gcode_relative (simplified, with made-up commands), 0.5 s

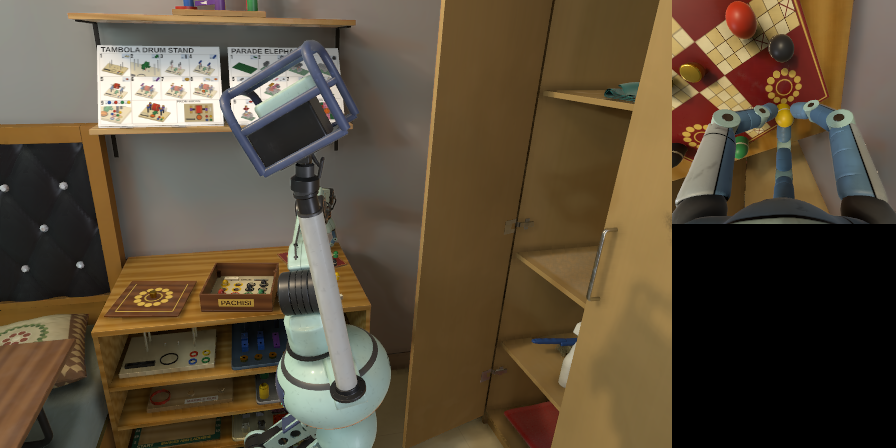R -218 -741 34, -4 -22 -97, -65 -74 20, 17, tips 0 -16 145, 15 8 145, -14 8 146. Base. Camera 86 1085 858, -18 -91 -36, -98 19 1

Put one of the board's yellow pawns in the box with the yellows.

G91 G1 X61.9 Y42.1 Z45.3 A0.0 B0.0 C-0.5 S2.1
M100 (index) 0.8 0.9 1.2
M100 (middle) -2.5 1.0 1.1
